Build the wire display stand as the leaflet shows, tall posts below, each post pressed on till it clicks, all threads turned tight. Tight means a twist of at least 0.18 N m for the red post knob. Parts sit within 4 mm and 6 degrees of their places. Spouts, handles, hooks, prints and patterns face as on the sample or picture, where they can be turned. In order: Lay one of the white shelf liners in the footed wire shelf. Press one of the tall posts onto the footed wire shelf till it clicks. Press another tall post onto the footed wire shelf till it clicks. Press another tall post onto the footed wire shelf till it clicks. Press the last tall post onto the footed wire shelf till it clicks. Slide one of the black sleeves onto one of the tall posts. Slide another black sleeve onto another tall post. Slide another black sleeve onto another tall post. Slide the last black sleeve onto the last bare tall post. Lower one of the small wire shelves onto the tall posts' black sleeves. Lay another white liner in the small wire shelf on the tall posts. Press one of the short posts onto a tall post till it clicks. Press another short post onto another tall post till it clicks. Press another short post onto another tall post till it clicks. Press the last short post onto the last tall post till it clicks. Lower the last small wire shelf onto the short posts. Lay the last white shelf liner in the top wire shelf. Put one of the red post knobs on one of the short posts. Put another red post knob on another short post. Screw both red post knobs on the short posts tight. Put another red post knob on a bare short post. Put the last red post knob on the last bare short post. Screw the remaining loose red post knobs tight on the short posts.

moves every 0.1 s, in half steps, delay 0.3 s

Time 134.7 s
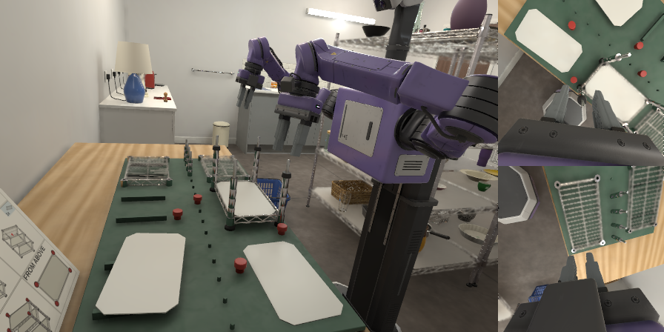C518 R497537541480598494406479472020e548515611 L525545418484597483428500569042e594507371

L440546380489500509500e509548487
L440548380490500510500e511544488
L439550381489500512500e506540492
L439550381489500512500e501532496
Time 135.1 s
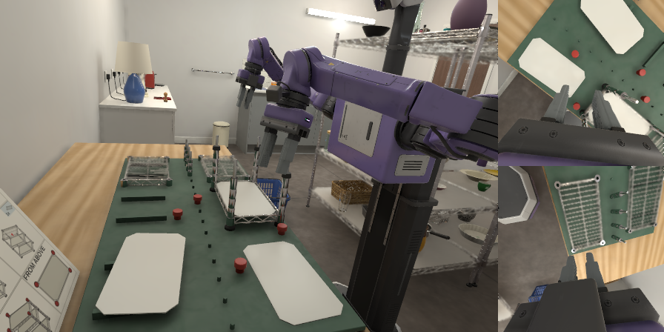C518 R497537541480598494406479472020e548515611 L516550399480595478428500569042e597513368

L441552383488500511500e497532498
L441552383488500511500
L440556384489500512500
L441558385489500512500
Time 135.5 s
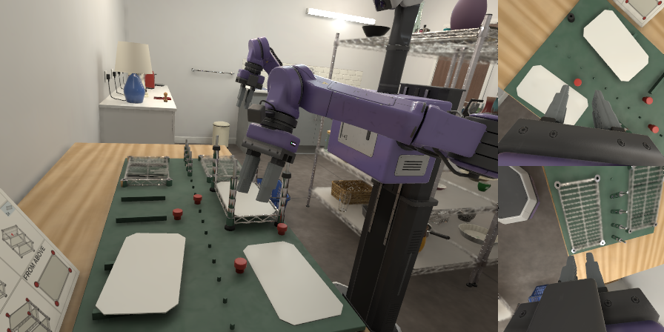C518 R497537541480598494406479472020e548515611 L506558379475593473427500569042e598520366

L440560387490500510500
L442562388489502509500
Re500500500 L441562390490502510500e460532518
L443564396490500510500
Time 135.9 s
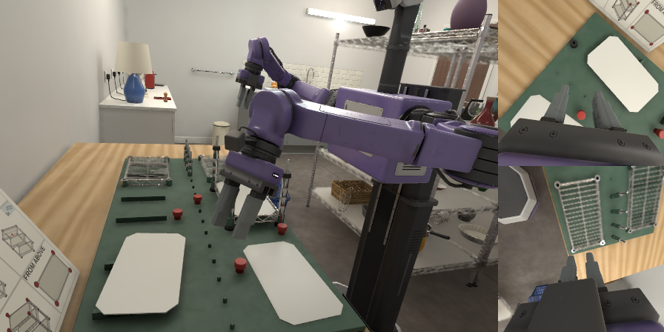C518 R497537541480598494406479472020e548515611 L497567360470590468427500568042e596524367

L448566407491500509500
L459558430
L472544453
L483526476
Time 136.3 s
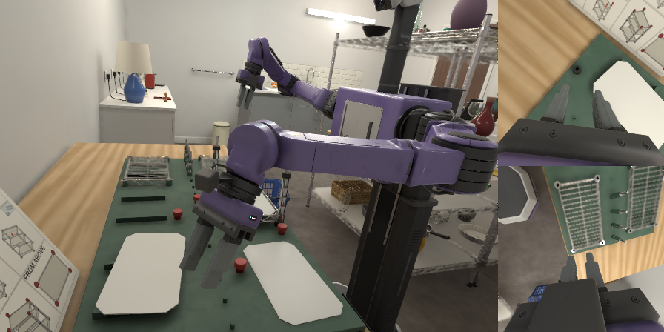C518 R497537541480598494406479472020e548515611 L487577342466587464427500569042e589528369

L492512490498500503500
L497504498
hold
hold
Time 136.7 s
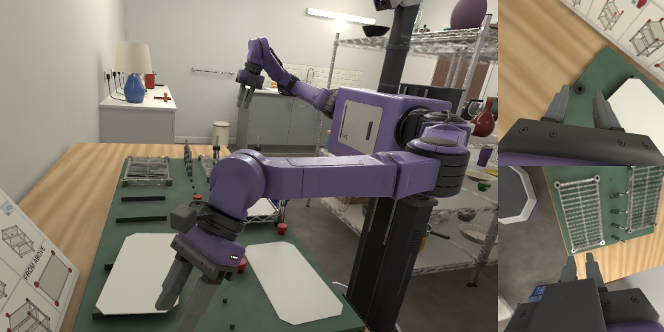C518 R496537541480598494406479472020e548515611 L482585333464585462427500569042e583532373

L497512498
L493526493
L491540489
L488546486500502500500
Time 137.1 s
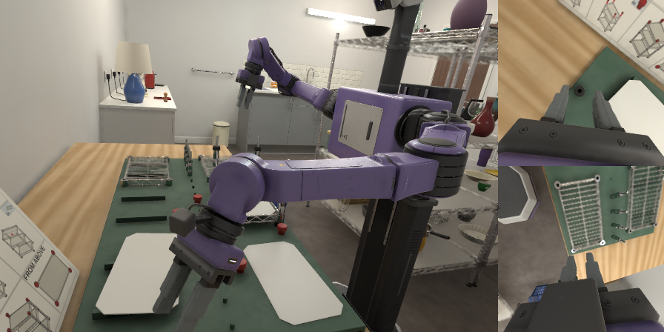C518 R497537541480598494406479472020e548515611 L482586332464585461427500569042e583532373

L488540489
L490532490
hold
hold
